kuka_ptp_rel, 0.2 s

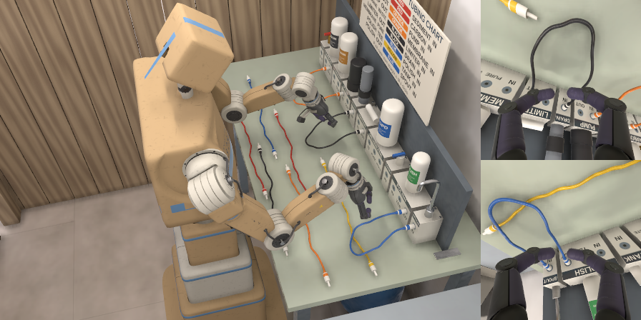R joints 27 -2 -11 95 -25 -99 -28, 507 -196 104, 42 -5 -91, 41 90 14, 17, tips 0 -17 130, 0 17 131. L joints 27 0 -13 96 -24 -99 -27, 504 203 102, 42 6 -90, -43 89 -14, 17, tips 0 17 130, 0 -17 131. Torso joints 600. Base. Camera -8 -1074 1428, 9 66 -74, 97 -21 -7

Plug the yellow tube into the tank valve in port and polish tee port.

R: PTP_REL {A1 0.06, A2 0.00, A3 -0.15, A4 -0.04, A5 0.02, A6 -0.03, A7 0.12}
R: GRIP(16.8)
L: PTP_REL {A1 -0.05, A2 0.00, A3 0.15, A4 0.03, A5 -0.02, A6 0.04, A7 -0.11}
SET_base({forward -8.9, left -42.0, turn_left -0.61})
